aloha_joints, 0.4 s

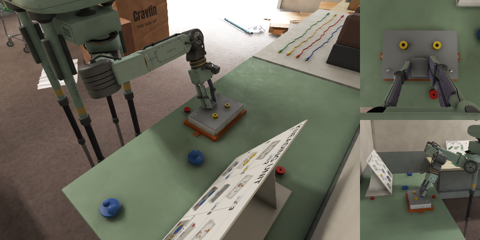R joints 39 106 -79 128 86 -89 -89, 645 171 75, 41 0 -91, -1 -100 0, 41. Torso joints 620. Base. Camera 1060 -445 622, -52 54 -66, 74 67 -3
[0.681, 1.857, -1.374, 2.236, 1.495, -1.552, -1.546, 0.34, 0.620, 0.000, 0.000, 0.000]

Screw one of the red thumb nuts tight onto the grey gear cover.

[0.683, 1.861, -1.363, 2.236, 1.504, -1.557, -1.549, 0.43, 0.620, 0.000, 0.000, 0.000]
